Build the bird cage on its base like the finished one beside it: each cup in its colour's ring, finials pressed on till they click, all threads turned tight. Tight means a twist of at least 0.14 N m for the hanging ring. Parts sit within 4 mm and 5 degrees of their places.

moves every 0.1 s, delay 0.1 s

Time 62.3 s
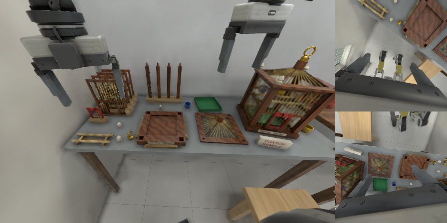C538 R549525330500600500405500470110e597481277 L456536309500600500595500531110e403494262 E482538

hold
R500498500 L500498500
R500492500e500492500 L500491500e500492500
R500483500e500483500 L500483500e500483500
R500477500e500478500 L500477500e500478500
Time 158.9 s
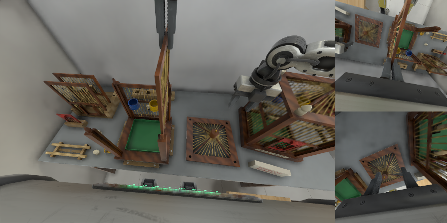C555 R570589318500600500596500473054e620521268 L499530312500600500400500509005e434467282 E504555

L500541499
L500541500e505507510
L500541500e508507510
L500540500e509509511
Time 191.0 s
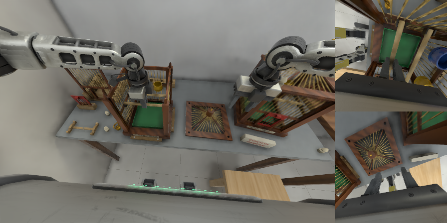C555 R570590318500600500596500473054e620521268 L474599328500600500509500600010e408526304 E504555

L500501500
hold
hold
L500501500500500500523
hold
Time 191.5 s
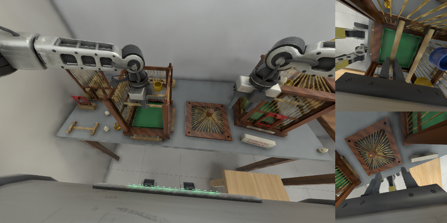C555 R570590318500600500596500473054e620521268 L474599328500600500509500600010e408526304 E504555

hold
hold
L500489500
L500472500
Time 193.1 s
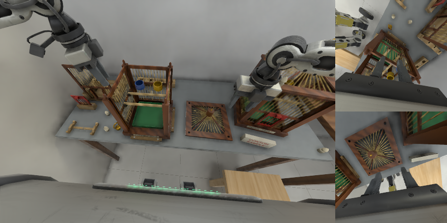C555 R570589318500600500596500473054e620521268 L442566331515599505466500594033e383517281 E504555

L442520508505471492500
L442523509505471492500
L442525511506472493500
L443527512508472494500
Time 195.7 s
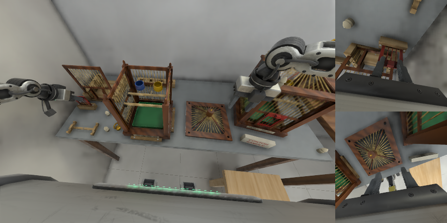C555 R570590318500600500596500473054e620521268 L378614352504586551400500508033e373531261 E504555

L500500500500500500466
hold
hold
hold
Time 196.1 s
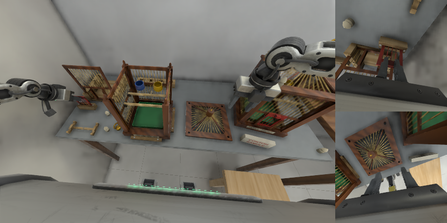C555 R570590318500600500596500473054e620521268 L378614352504586551400500508017e373531261 E504555

L500493500
L500481500
L500470500
L501465501
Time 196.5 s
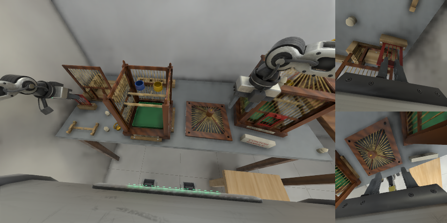C555 R570590318500600500596500473054e620521268 L378609352504586551400500508017e372531259 E504555

L507463505
L518459513
L527460521499500500500
Re499500500 L533465525e507491525
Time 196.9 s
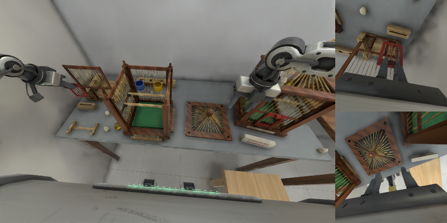C555 R570590318500600500596500473054e620521268 L383592355504586551400500508017e372528257 E504555

L532476524499500500500
L526489520
L517505513
L508517506
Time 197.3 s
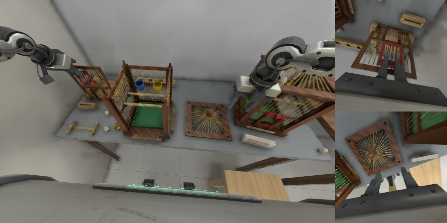C555 R570590318500600500596500473054e620521268 L395583365504587550400500508017e375525267 E504555

L502518501
L500513500
L500507500
L500504499
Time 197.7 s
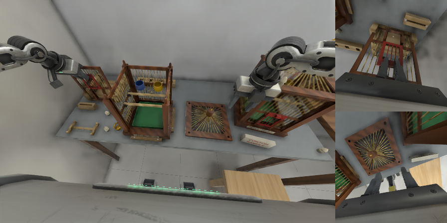C555 R570590318500600500596500473054e620521268 L396590366504586550400500508017e376526270 E504555

hold
hold
L500500500
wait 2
L500501501499500500500
L500502503
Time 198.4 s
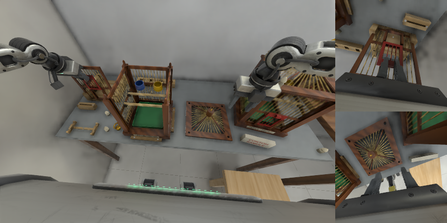C555 R570590318500600500596500473054e620521268 L396591365504587550400500508017e376527270 E504555

L500504504499500500500
L500505503
L500505501499500500500
L500506500
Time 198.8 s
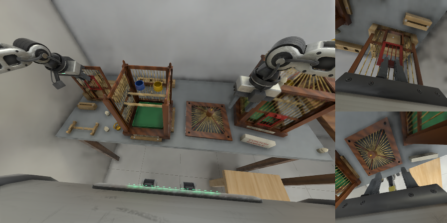C555 R570590318500600500596500473054e620521268 L396592367504587549400500508017e377527272 E504555

L500506500
L500505500
hold
L500501500
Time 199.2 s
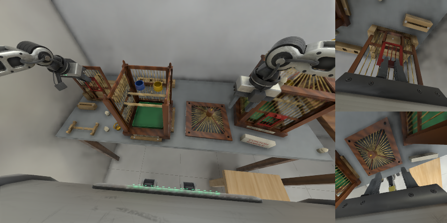C555 R570590318500600500596500473054e620521268 L396595367504588548400500508017e378527272 E504555

hold
hold
L500511500
L500523499
L500529499
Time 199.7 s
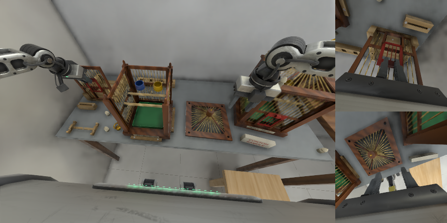C555 R570590318500600500596500473054e620521268 L396598367504588548400500508017e378528273 E504555

L501527500501500500500
L501521500
L500514500
L500510500
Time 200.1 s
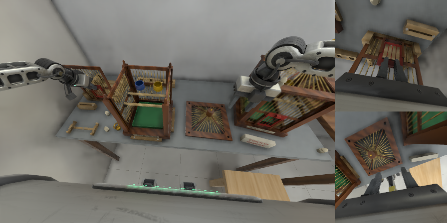C555 R570590318500600500596500473054e620521268 L397608366504587549400500508017e379531275 E504555

L500508500e502500504
Le501498502
L500501500
hold
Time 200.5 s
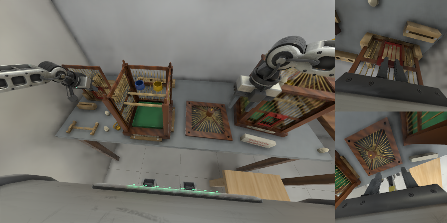C555 R570589318500600500596500473054e620520268 L397611367504587549400500508017e380531276 E504555

hold
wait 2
L500501500500501500513
hold
hold
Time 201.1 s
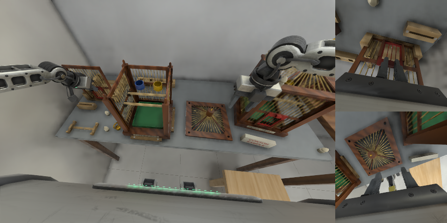C555 R570589318500600500596500473054e620520268 L397611367505587549400500509019e380531276 E504555

L500499500
L499491496499501500500
L499477488498503500500
L500466484496511501500
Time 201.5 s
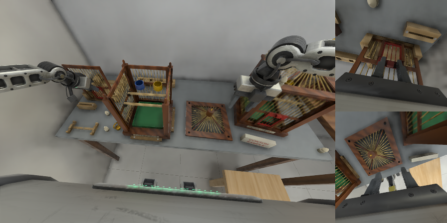C555 R570589318500600500596500473054e620520267 L396610366505587548400500510030e379531275 E504555

L501459484493523502500
L502458488491530503500
L502461493490533504500
L502464498490533505500
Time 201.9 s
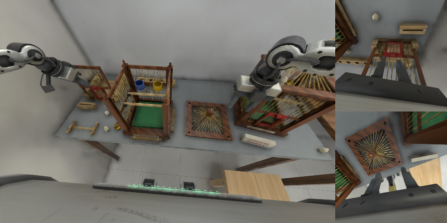C555 R570589318500600500596500473054e620520268 L396593359515592538407499538030e376527269 E504555

L502466501491533506500
L501467504492533507500e517485527
L500468507493533508500
L500469511495532509500
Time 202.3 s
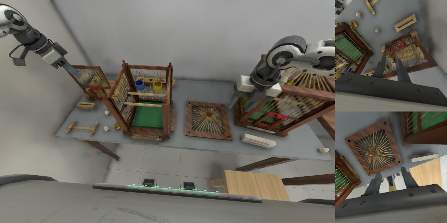C555 R570589318500600500596500473054e620520268 L397578359520597516437500577030e381522279 E504555

L500471515496532510500
L499478518497529510500
L500490520498525508500
L499508517499522507500
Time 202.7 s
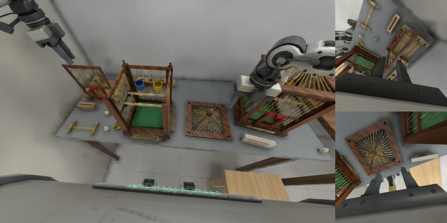C555 R570589318500600500596500473054e620520268 L397565366510599502479500598030e393516292 E504555

L499527511500520507500
L498536506501515506500
L499535502
L500526500
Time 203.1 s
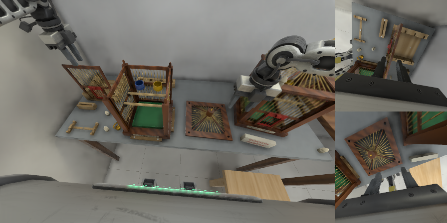C555 R570589318500600500596500473054e620520268 L397574371500600500508500600030e400520299 E504555

L500514500500500500500
L500505500
L500501500
hold
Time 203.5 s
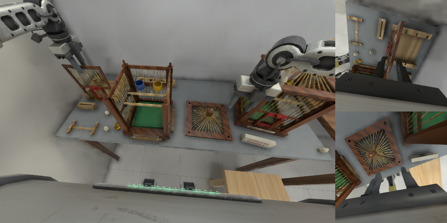C555 R570589318500600500596500473054e620520268 L397582371500600500509500600030e400523299 E504555

hold
hold
L500500500500500500470
hold
hold
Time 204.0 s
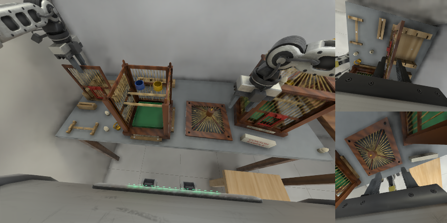C555 R570589318500600500596500473054e620520268 L397582371500600500509500600015e400523299 E504555

hold
L500493500
L500480500
L500469500
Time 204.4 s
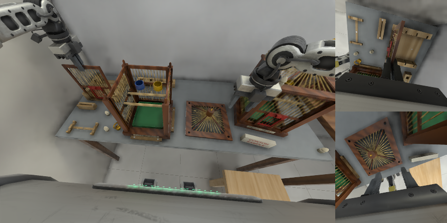C555 R570589318500600500596500473054e620520268 L397581371500600500509500600005e400522299 E504555

L500464500
L501463500
L501463500
L503458498
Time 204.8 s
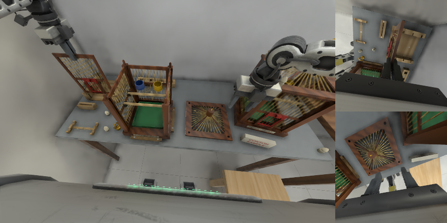C555 R570589318500600500596500473054e620520268 L397566371500600500509500600005e401516299 E504555

L507449494
L513444490
L519444486
L524447481e499473489
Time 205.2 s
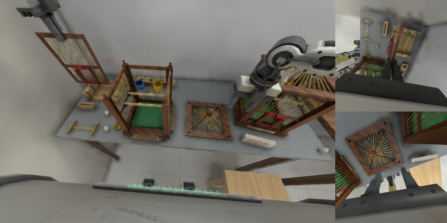C555 R570589318500600500596500473054e620520268 L400545368500600500509500600005e404507298 E504555

L529451477e497474487
L532455474e498475485
L535458473e501471483
L538461471e504467481
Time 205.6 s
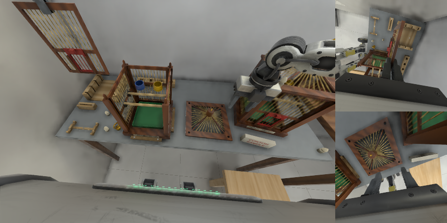C555 R570589318500600500596500473054e620520268 L412523359499600500509500600005e403496293 E504555

L540464469e506468480
L542468468e507474482
L543471467e508476484
L544474466e510477484
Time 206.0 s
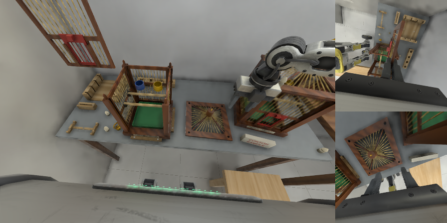C555 R570590318500600500596500473054e620520268 L429508346500600500509500600005e405483285 E504555

L545477465e511479485
L547481464e512483488
L548485464e513485490
L548492464e513486491
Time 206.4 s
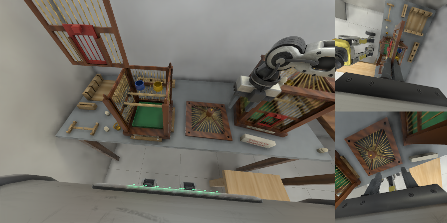C555 R570590318500600500596500473054e620521268 L449498330499600500509500600005e410474278 E504555

L547500464e512488491
L540511469
L529522478
L517528488
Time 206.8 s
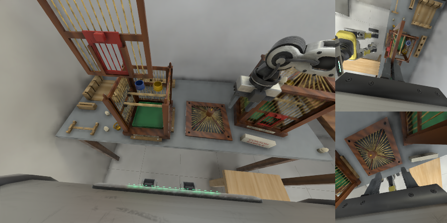C555 R570589318500600500596500473054e620520268 L468497315499600500509500600005e414468275 E504555

L507527495
L502521499
L501513500
L500507500
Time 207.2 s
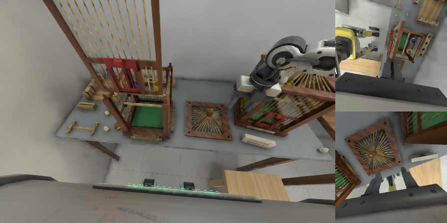C555 R570589318500600500596500473054e620520268 L473508311500600500509500600005e413470276 E504555

L500503501
hold
hold
L500500500
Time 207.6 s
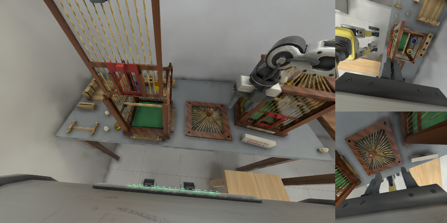C555 R570589318500600500596500473054e620520268 L473510311500600500509500600005e412471276 E504555

hold
hold
L500501499
L500504499
